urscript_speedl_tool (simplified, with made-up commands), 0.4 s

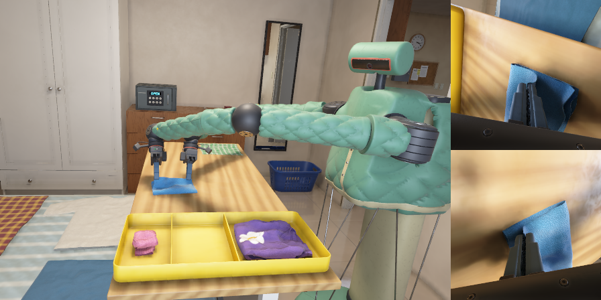R -131 516 1298, 2 86 -50, 25 -49 -83, 3. L -259 493 1223, 15 77 -62, -18 63 75, 2. Base. Camera 546, 2 28 96, 100 -7 0

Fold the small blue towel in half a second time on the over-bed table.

right: speedl(in_tool([0.000, 0.000, -0.001, -0.01, 0.00, 0.01]), a=5)
right: rq_move(255)
left: speedl(in_tool([0.018, 0.097, -0.012, -0.22, -0.01, 0.01]), a=5)
left: rq_move(245)
set_base([0.000, 0.000, 0.000])
